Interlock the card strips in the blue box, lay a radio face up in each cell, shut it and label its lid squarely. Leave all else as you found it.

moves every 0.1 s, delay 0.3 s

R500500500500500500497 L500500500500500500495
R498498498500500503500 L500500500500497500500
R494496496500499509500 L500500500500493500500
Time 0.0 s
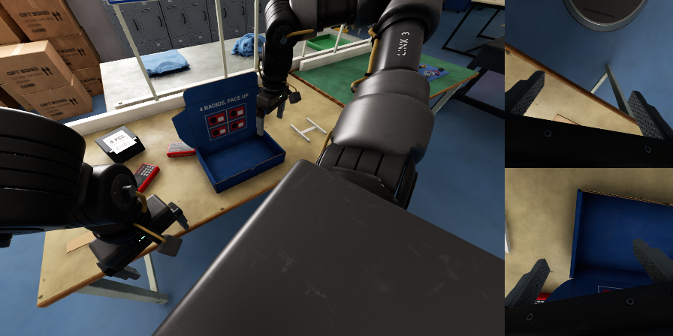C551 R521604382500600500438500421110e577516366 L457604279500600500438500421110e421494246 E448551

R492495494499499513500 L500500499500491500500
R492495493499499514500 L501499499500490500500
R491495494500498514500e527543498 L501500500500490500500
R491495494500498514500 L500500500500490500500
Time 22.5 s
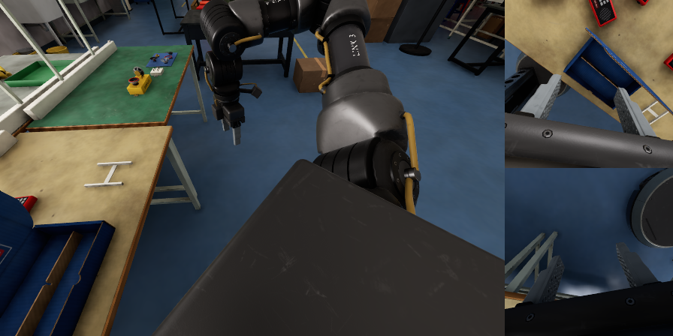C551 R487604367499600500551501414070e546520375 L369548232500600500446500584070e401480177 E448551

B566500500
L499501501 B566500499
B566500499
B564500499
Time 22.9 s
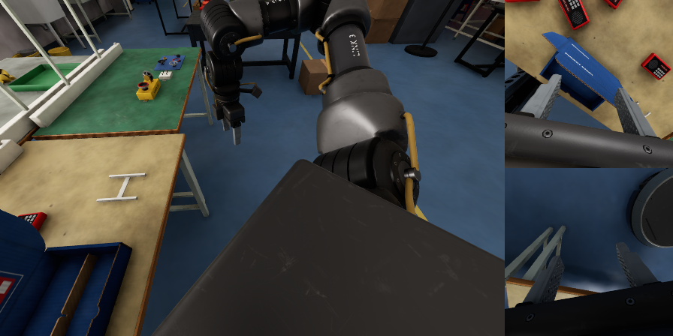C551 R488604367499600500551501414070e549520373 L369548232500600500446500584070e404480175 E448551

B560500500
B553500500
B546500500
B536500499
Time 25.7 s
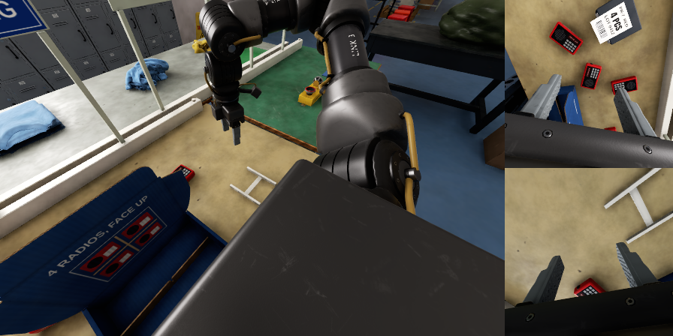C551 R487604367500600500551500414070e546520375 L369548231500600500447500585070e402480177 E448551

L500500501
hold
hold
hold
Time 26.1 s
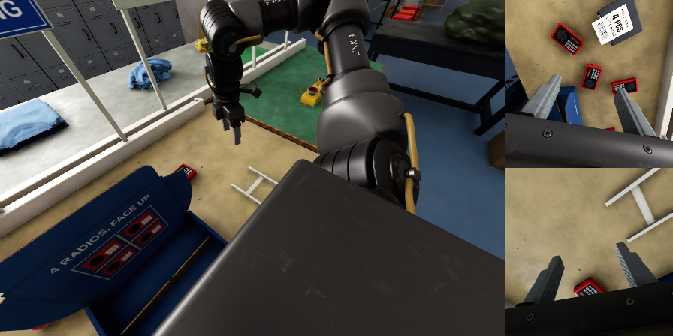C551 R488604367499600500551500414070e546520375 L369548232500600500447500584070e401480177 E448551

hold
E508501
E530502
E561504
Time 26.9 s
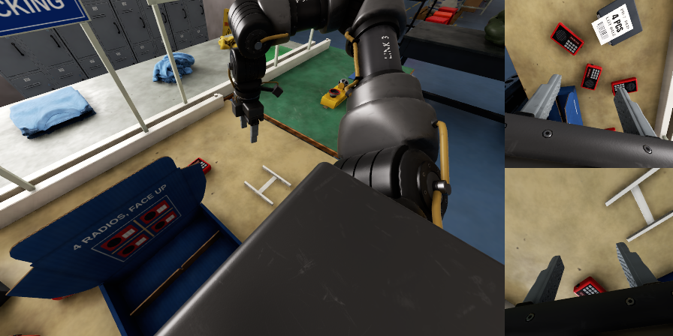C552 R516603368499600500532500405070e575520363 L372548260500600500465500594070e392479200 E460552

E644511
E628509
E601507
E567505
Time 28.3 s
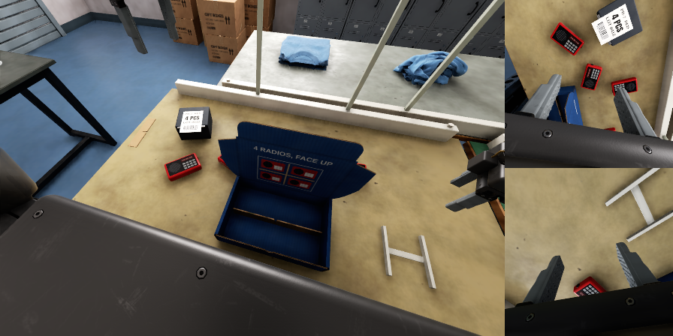C557 R625602298500600501438500422070e653518245 L456546359500600500559500580070e416478309 E517556

L468554516500517500500
L465550516500517500500e472533516
L463547516500519500497
L461546517500520500500e474535512
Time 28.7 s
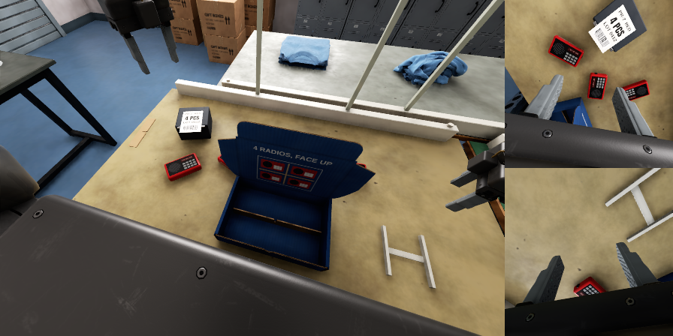C557 R625602298500600501438500422070e653518245 L447565364499600500575500566066e406489317 E517556

L459545518500521500500e475537510
L458545518500521500500e476539509
L457544518501520500500e479537508
L458543518501519500500e481538507
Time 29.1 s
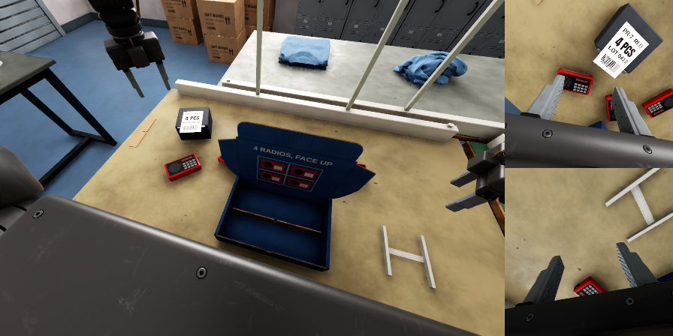C557 R625602298500600501438500422070e653519246 L432585371500600499590500543063e395504322 E517556

L458543518501518500497e485537507
L458543518501518500500e488538507
L457543519501518500500e492536508
L457543519500518500500e497536509
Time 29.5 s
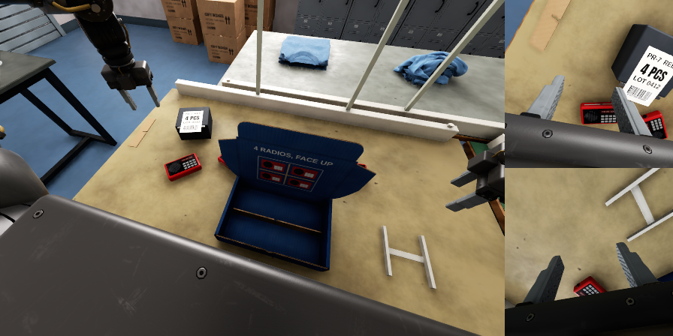C557 R625602298500600501438500422070e653518245 L416601378500600499598500518063e389516325 E517556

L460540518501517500500e500536510
L475525511501511500500e500525506
L491509504
L501499501
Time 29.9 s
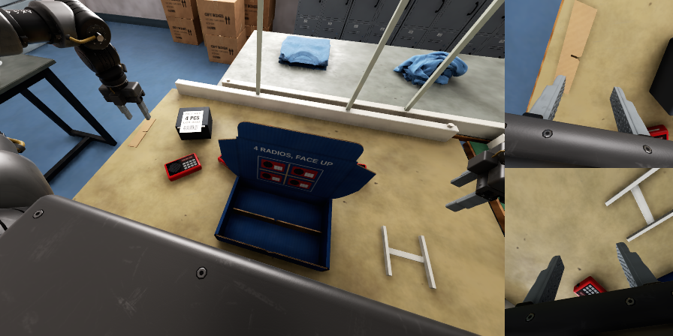C557 R625602298500600501438500422070e653518245 L396622386500600499599500489060e386535330 E517556

hold
hold
hold
L501500501
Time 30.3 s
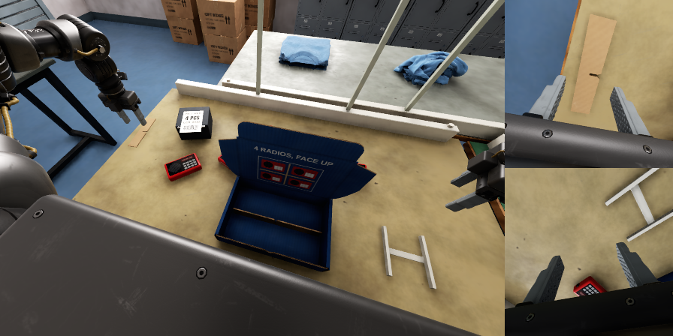C557 R625602298500600501438500422070e653518245 L391627388500600500598500482060e386538330 E517556

L501500501
hold
hold
hold
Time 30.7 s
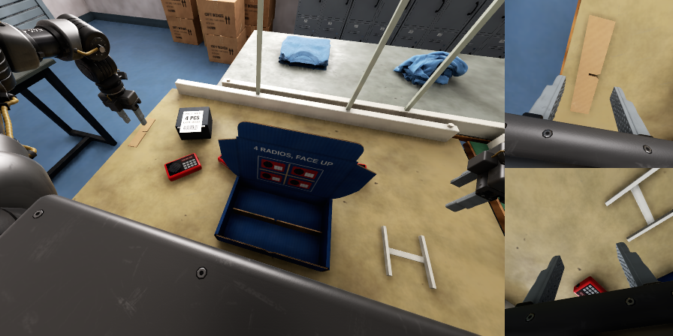C557 R625602298500600501438500422070e653518245 L392626388500600500598500482060e386538330 E517556

L499508494
L498516489500500501494
L497523489
L498524494e495517498
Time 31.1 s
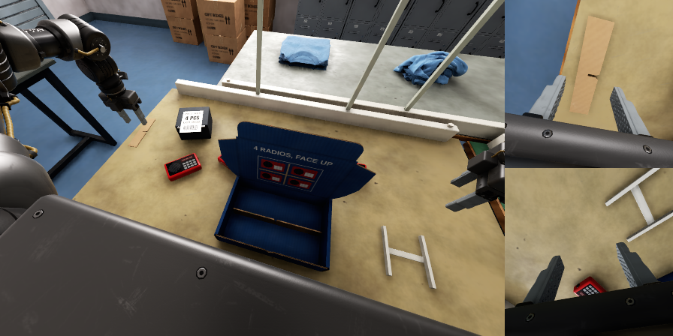C557 R625602298500600501438500422070e653518245 L391626388500600500598500482060e386538330 E517556

L499521497
L500515499
L500507500
hold
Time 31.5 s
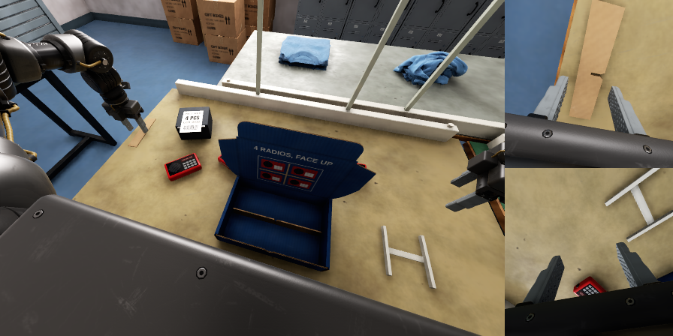C557 R625602298500600501438500422070e653518245 L391636385499600500598501482054e383544329 E517556

hold
hold
L500501499500499500478
hold
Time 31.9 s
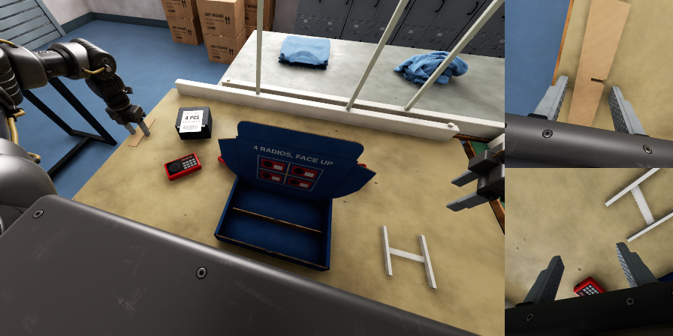C557 R625602298500600501438500422070e653518245 L391638385500600500598500482054e383545329 E517556

L500501500500500500500
hold
hold
hold
hold
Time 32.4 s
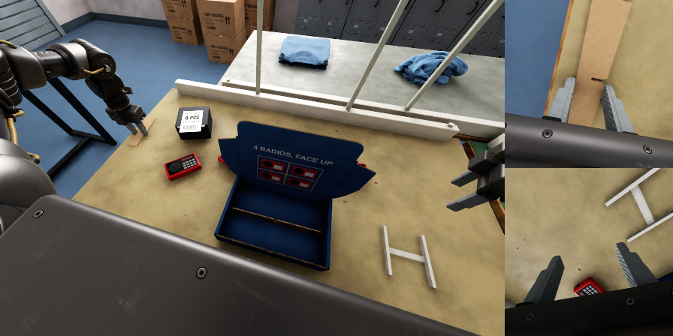C556 R625602298500600501438500422070e653518245 L391638385500600500599500483035e382545329 E517556

hold
R481488509504488502496 L500482500
R462476519509476505492 L500463500
R453469522511472506500 L505453499501503500500
R452469521511471506490e491484507 L512454496502507500500
R453470522511471506500e490484509 L528459493506517501500
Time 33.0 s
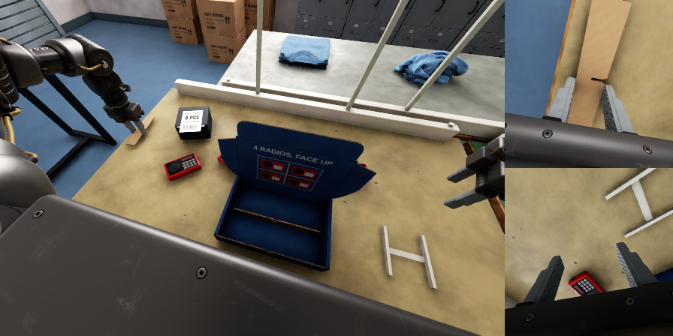C557 R619599300498600504447502415070e652517245 L391633384500600500599500483035e382544328 E517556

R453471522511471507496e489486510 L542465490510526501500
R453470521511471507500 L550467488512531501500
R452469521511471507496 L552467487512531501500
R453470520510471506500 L552467488512531501500
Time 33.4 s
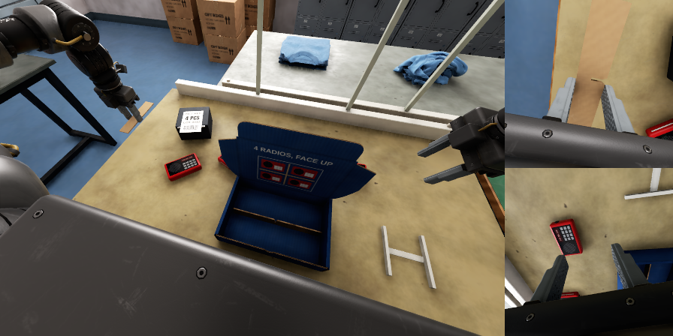C557 R600587309485598516486514402054e649511249 L399616382499600507594503466035e379535324 E517556

R452470521511471506496 L553467488512532500500
R453470520511471507500e485491518 L553468487512532500500e502486495
R453470519511471507496e483491519 L553467486512532500500
R452469519511471507500e481492522 L555466486512532501500
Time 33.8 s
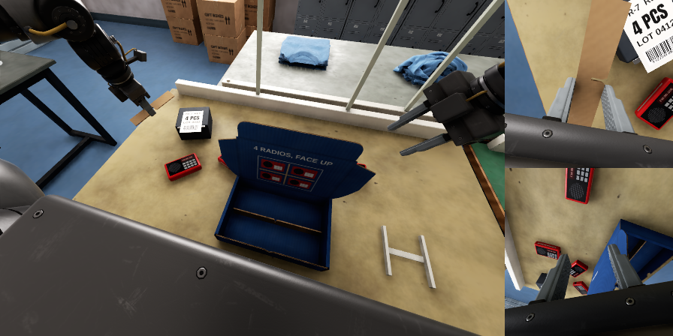C557 R577572319466592521530532410046e642506257 L423600377506596526566516426035e375530318 E517556

R453470519511472507496e479493524 L554467487512531501500
R454470519511472506500 L555467487512532500500
R454470519511471506496 L555467485512532500500
R453470518511471506500 L554467484512532500500
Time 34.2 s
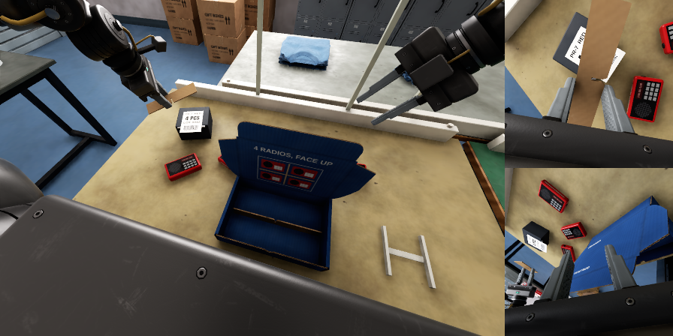C556 R557559328450585517560548435038e634502266 L445586371519591538527533409035e378522318 E517556

R454470517511472507496 L553466485512532500500
R454470517511471507500 L555466484512532501500e518481506
R455471517510471507500 L555466484513532501500e520480505
R463475513508471507500 L555466483513532501500e521481506
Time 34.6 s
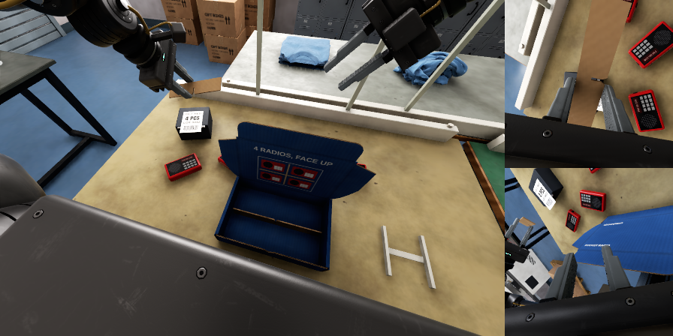C557 R540548334439579507574559468030e625500275 L465574365534585541490547412035e382518320 E517556

R473482508506473507500 L554466483512532500500e522484508
R486490503503483505500 L554467482512532500500e525485509
R497498501501494503500 L552468483512531500500e525487508
L545472484511531498500e518494508
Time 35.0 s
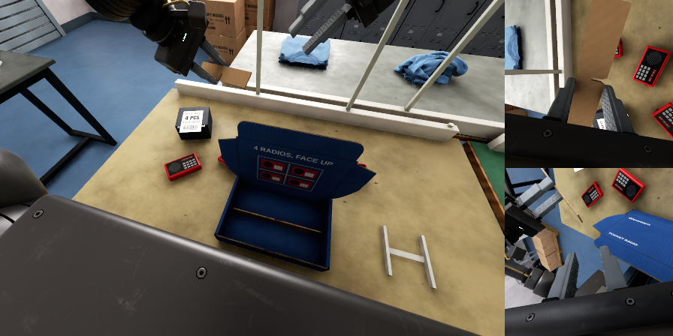C557 R522536341432572487571569512030e604496287 L491558357553577535449562441035e393507323 E517556

L534478487509530497500
L516489493505519497500
R498500500 L504497498
hold
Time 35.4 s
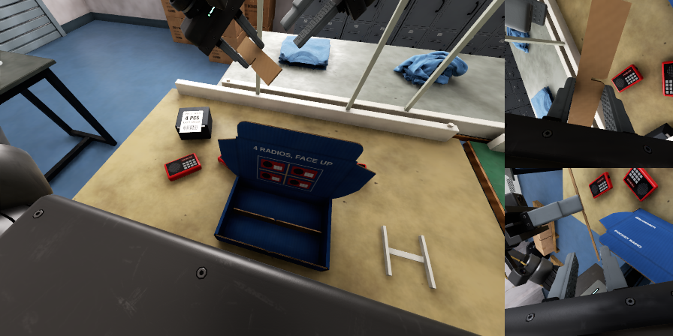C556 R521536341431571483568571517030e601497289 L507547351565573522432569474035e400504326 E517556

hold
hold
hold
hold
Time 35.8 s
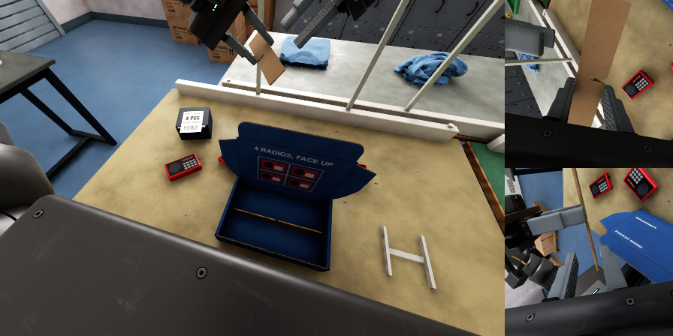C557 R521536341431571484569571517030e602497288 L510546350569571516431571484035e401505327 E517556

L499500500
hold
L500500499
hold
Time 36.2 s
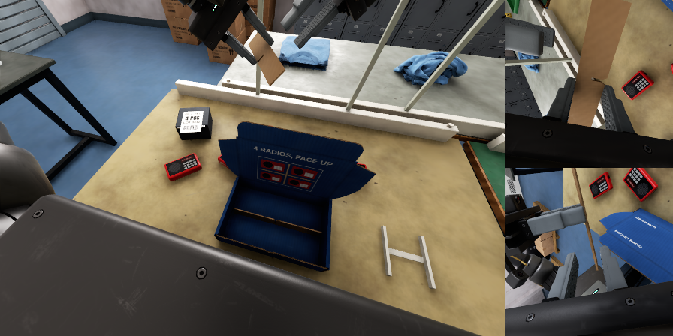C557 R521536341431571484569571516030e602497288 L510546350569571517431571484035e401505327 E517556

hold
R490511498
R481522496
R477527496
R478524496
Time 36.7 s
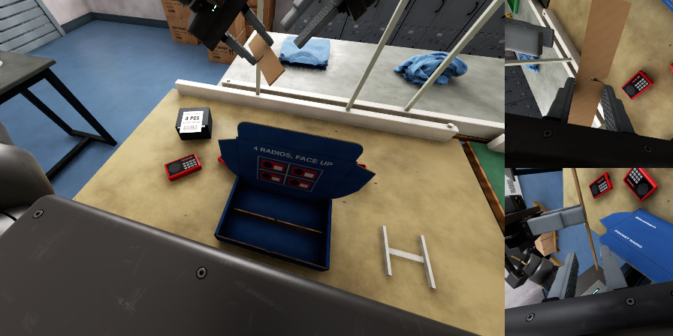C557 R521536341431571484569571516030e602497288 L510546350569571517431571484035e401505327 E517556

R486514497
R495504498
hold
R501500499500500500470
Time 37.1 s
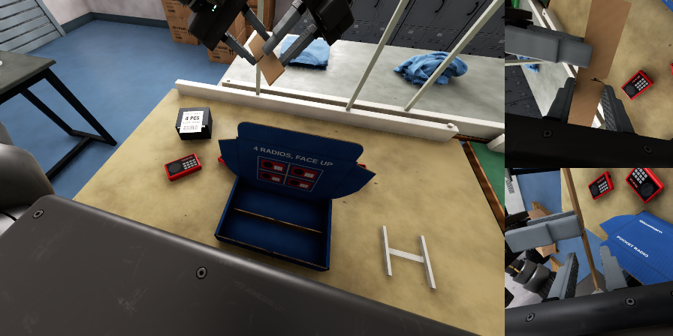C557 R512546339431571483569571516030e600502293 L510546350569571517431571484035e401505327 E517556

hold
R500500500
hold
hold
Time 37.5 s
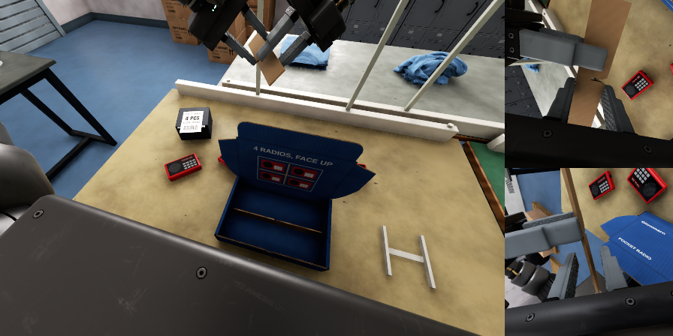C557 R511546339431571484569571516030e600502293 L510546350569571517431571484035e401505327 E517556

hold
hold
hold
L500500500499500500519
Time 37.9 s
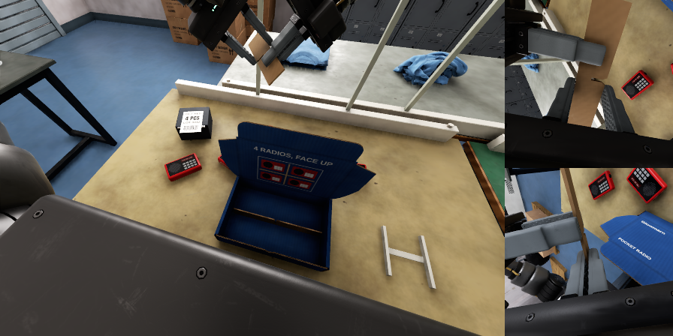C557 R511547339431571484569571516002e601502293 L510546350569571517431571484035e401505327 E517556

hold
hold
hold
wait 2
L493492498
